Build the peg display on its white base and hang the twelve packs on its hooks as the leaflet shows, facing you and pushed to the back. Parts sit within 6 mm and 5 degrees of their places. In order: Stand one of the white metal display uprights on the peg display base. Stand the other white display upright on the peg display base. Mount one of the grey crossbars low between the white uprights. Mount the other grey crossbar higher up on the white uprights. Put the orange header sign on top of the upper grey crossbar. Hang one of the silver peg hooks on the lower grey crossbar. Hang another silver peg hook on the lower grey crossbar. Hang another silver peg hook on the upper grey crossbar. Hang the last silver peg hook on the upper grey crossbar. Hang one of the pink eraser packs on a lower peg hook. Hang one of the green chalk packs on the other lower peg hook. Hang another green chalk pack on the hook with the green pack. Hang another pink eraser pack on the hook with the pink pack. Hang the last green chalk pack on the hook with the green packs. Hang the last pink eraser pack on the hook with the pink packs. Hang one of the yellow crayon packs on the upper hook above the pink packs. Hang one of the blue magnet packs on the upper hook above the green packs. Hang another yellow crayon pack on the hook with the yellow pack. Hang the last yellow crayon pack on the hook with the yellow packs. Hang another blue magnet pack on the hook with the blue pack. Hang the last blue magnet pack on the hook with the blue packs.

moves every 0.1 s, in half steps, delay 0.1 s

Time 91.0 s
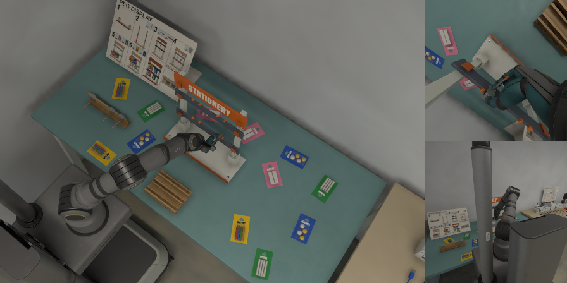C564 R517878436566530569482595476012t513522604i513556605m505538554e450790365

R499514498
hold
hold
hold
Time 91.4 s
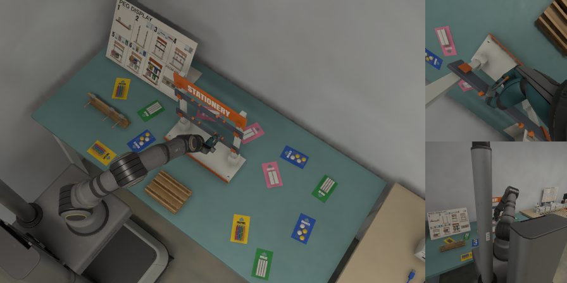C564 R517880436566530569483595476012t512522604i513556605m505538554e450790367

hold
R500502500t500503500i500498500
R500504500t500501500i500501500
Rt500499500
R499502498t500499500i500502500
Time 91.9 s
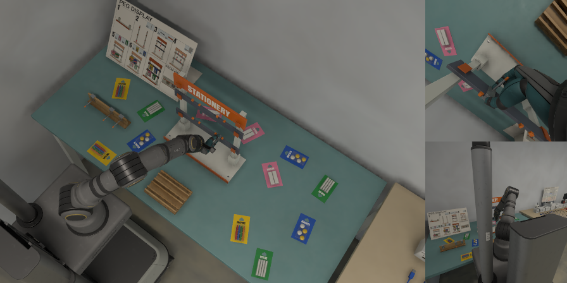C564 R517880436566530569482595476014t512521605i513556605m505538554e450790367

R490498485t500499500i500503500
R478492469t500499499
R465488449
R451486439m500500501
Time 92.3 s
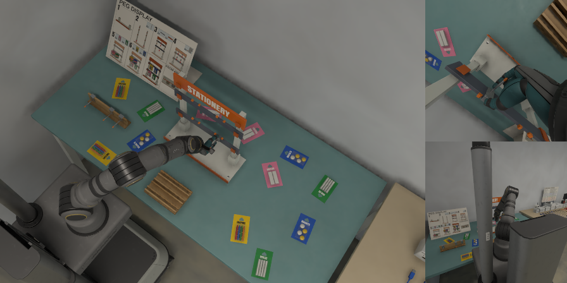C564 R516880434566530569482595476017t512518605i513559605m505538554e449789367

R437486455499504506500t500499500i500501500m500499504
R421486482499508510500m500500505
R403494523499512517500i500501500m500500505
R386504555499514520500i500501500m500500504
